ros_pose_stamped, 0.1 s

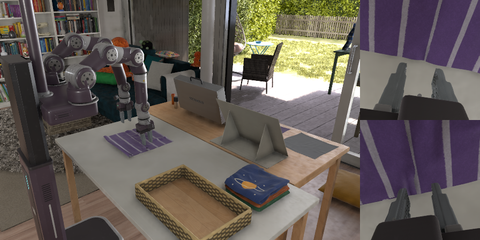R 418 -135 850, 10 1 -100, 100 0 10, 34. L 440 143 890, -1 0 -100, -100 0 1, 39. Base. Camera -389 -1432 1602, 58 72 -38, 78 -63 0
right_pose: {position: {x: 0.4182, y: -0.1346, z: 0.8499}, orientation: {x: 0.707, y: 0.706, z: 0.037, w: 0.031}}
right_gripper: {position: 0.0340}
left_pose: {position: {x: 0.4403, y: 0.1432, z: 0.8898}, orientation: {x: 0.706, y: -0.708, z: -0.005, w: 0.002}}
left_gripper: {position: 0.0392}
base: {forward: 0.0000, left: 0.0000, turn_left: 0.000}

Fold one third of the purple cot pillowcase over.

right_pose: {position: {x: 0.4174, y: -0.1343, z: 0.8355}, orientation: {x: 0.706, y: 0.706, z: 0.042, w: 0.043}}
left_pose: {position: {x: 0.4405, y: 0.1434, z: 0.8896}, orientation: {x: 0.706, y: -0.708, z: -0.005, w: 0.002}}
base: {forward: 0.0001, left: 0.0000, turn_left: 0.000}
